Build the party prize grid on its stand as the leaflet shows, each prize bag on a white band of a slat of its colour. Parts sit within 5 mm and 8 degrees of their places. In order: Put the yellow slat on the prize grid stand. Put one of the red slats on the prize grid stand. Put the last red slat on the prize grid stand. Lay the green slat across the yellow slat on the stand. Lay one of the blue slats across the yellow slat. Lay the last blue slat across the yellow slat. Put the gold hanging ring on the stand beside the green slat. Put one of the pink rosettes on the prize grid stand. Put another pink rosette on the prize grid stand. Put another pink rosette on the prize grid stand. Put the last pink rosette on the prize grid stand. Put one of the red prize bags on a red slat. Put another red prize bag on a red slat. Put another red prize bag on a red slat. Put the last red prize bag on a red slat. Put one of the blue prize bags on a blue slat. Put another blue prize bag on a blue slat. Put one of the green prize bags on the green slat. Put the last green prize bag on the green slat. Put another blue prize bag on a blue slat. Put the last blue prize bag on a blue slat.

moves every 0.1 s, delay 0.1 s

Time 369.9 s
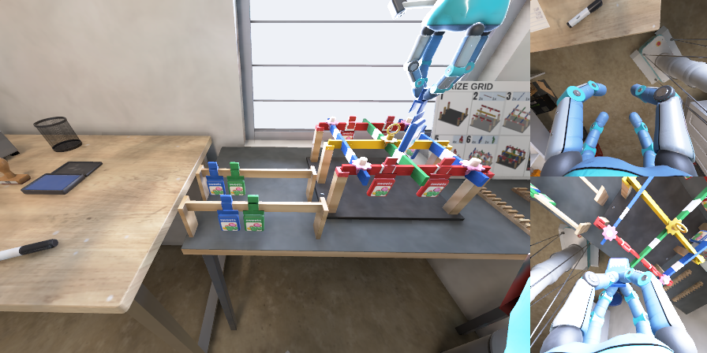C538 R568521332501600500600499494006t500491623i510500622m500510622r490500622e626447297 L402517252500600500582500557048t500531623i531500623m500469623r469500623e368454189 E468538

R553482519501474500500m499479487r521499487e516503468
R553483518500474500500
R554486518500474499500
R554495519500474499500
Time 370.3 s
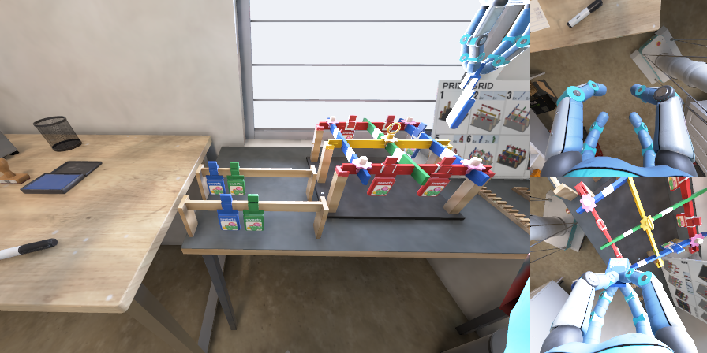C538 R592514340501600500595499531006t500491623i510500622m500510623r490500623e633447282 L402516252500600500582500557048t500531623i531500623m500469623r469500623e368454189 E468538

R553506519500474499500
R547523516501477500500
R537538513501482500500
R524549508501488499500
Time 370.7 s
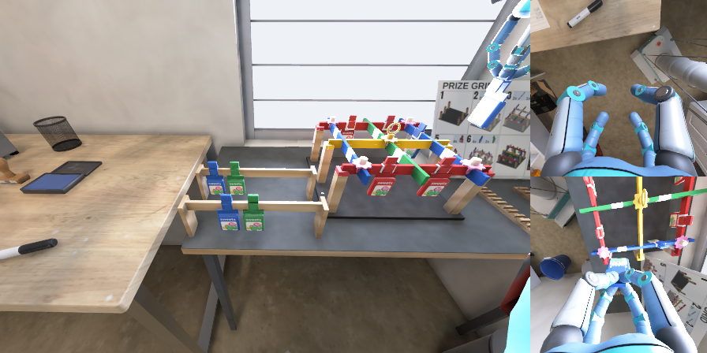C538 R614520347501600500579499562006t500491623i510500622m500510623r490500623e634447279 L402516252500600500582500557048t500531623i531500623m500469623r469500623e368454189 E468538

R514553505500493499500
R506549502
R502541500m499479487r521499487
R501529499501500500500i481499488m499479487r521499487
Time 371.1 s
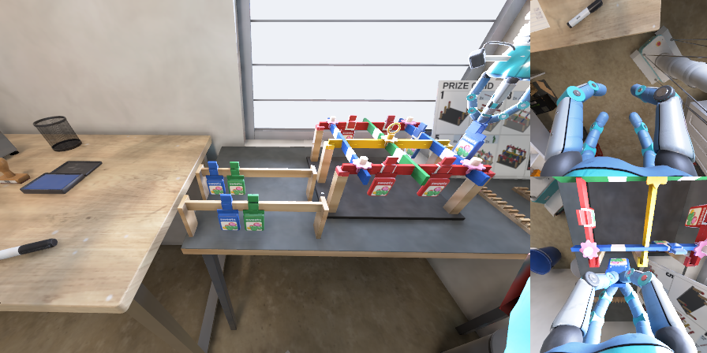C538 R619542349502600500573498569006t500491623i510500622m500510623r490500623e631448287 L402516252500600500582500557048t500531623i531500623m500469623r469500623e368454189 E468538

R500519499i481499488m499479487r521499487
R500509499i481499487m499479486r521499486
R500503500i481499487m499479486r521499486
Ri481499487m499479486r521499486
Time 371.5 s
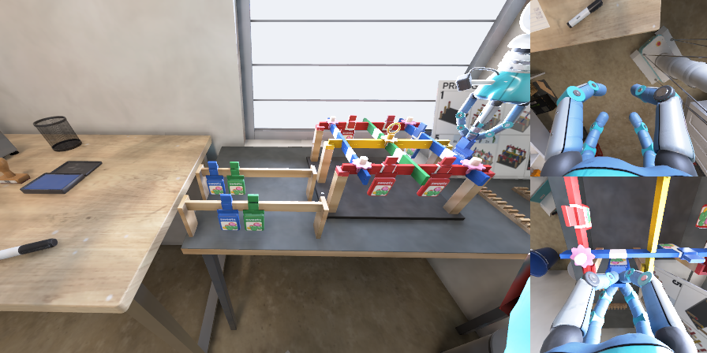C538 R619550348502600501572498569006t500491623i510500622m500510623r490500623e629450292 L402516252500600500582500557048t500531623i531500623m500469623r469500623e368454189 E468538

Ri481499488m499479487r521499487
Ri481499488m499479487r521499487
Ri481499488m499479487r521499487
Ri481499487m499479486r521499486
Ri481499487m498479486r521499486
Ri481499487m498479486r521499486
R498499499i481499488m498479487r521499487
R495500500499500500500i481499488m498479487r521499487
R494501500i481499487m498479486r521499487
